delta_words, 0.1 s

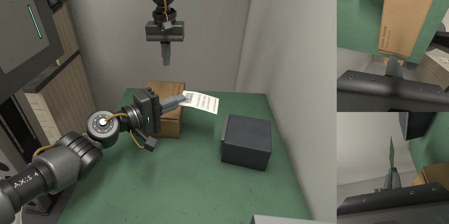R 20 337 482, 85 0 52, 0 100 0, 0. L -17 317 676, 0 100 0, -99 0 13, 0. Base. Camera 474, -2 61 79, 100 3 0

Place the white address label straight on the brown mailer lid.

R left 55 up 8 away 36 ccw 4 close 1 L right 0 B500500500
